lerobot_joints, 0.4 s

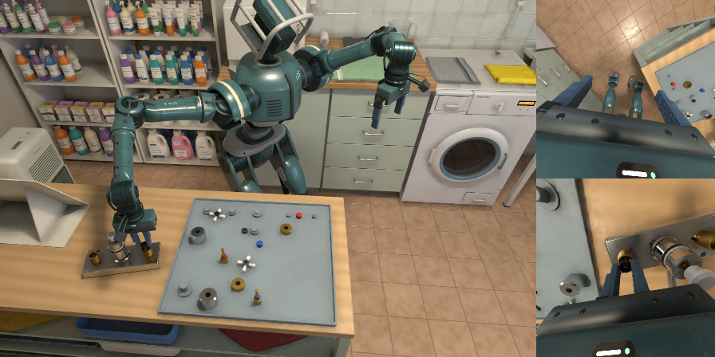R joints 54 114 -72 85 106 -76 5, 214 -675 948, 0 0 -100, -55 -84 0, 20. L joints 122 18 -96 69 -63 105 -127, 494 86 1191, 0 0 -100, 0 -100 0, 110. Torso joints 381. Base. Camera 995 -834 1837, -56 48 -68, 66 75 -2
{"right_j1.pos": 53.9, "right_j2.pos": 113.9, "right_j3.pos": -72.3, "right_j4.pos": 85.3, "right_j5.pos": 105.6, "right_j6.pos": -75.8, "right_j7.pos": 4.9, "right_grip.pos": 18, "left_j1.pos": 121.9, "left_j2.pos": 17.9, "left_j3.pos": -95.6, "left_j4.pos": 68.8, "left_j5.pos": -62.9, "left_j6.pos": 104.8, "left_j7.pos": -127.1, "left_grip.pos": 100, "t1.pos": 381.5, "forward.pos": 0.0, "left.pos": 0.0, "turn_left.pos": 0.0}

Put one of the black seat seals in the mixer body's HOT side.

{"right_j1.pos": 53.9, "right_j2.pos": 113.8, "right_j3.pos": -72.5, "right_j4.pos": 85.3, "right_j5.pos": 105.6, "right_j6.pos": -75.6, "right_j7.pos": 4.9, "right_grip.pos": 16, "left_j1.pos": 121.9, "left_j2.pos": 17.9, "left_j3.pos": -95.6, "left_j4.pos": 68.8, "left_j5.pos": -62.9, "left_j6.pos": 104.8, "left_j7.pos": -127.0, "left_grip.pos": 100, "t1.pos": 381.5, "forward.pos": 0.1, "left.pos": 0.1, "turn_left.pos": 0.0}
